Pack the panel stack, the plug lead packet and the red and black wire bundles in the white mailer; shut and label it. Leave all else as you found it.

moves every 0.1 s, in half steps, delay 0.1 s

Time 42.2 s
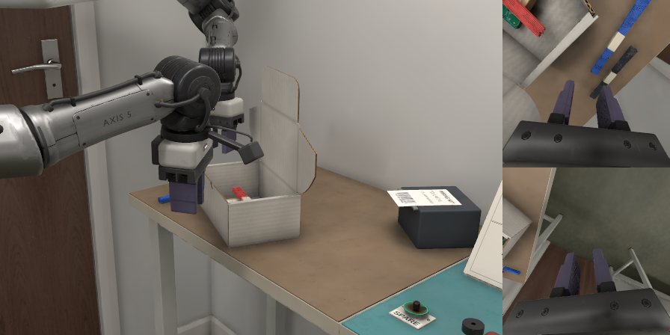C519 R480584453497600509483509402022e415545402 L485595559501600500417501556035e478528638

R525488515504464498500 L494532572500536502500
R521490513504470498500 L496532562500528502500
R515492509504480498500 L497530546498520502500
R506496504502488500500 L497518522498512500500
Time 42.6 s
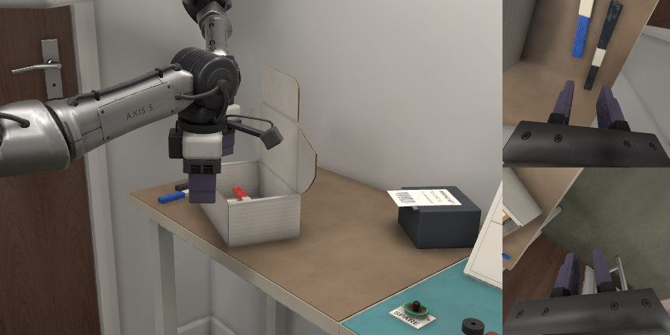C519 R485581457496599511508512401022e422545402 L484601573500600500434500575035e473522647

R502498502500496500500 L498508508
R500500500
hold
L500502500
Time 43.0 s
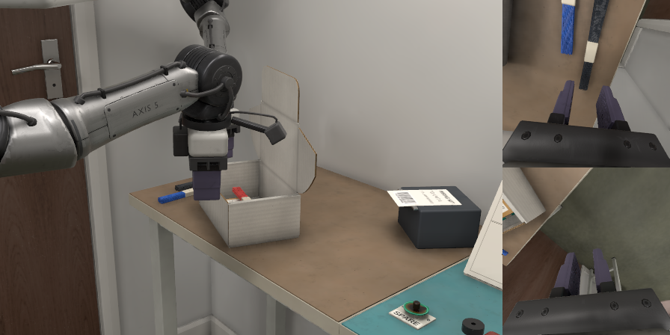C519 R486580457496599512513512402022e423544402 L484604576500600499438500579035e472521649

L502520500502500500500
L502540500
L500550498e507520482
L500550500
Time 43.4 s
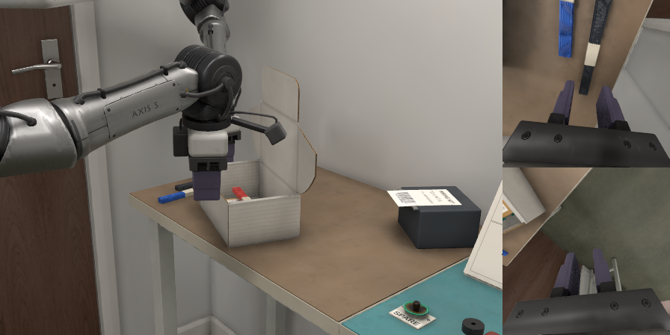C519 R486581457496599512513512402022e423544402 L484609576500600500438500579035e472523647

L502542502
L500532502
L498516500
hold
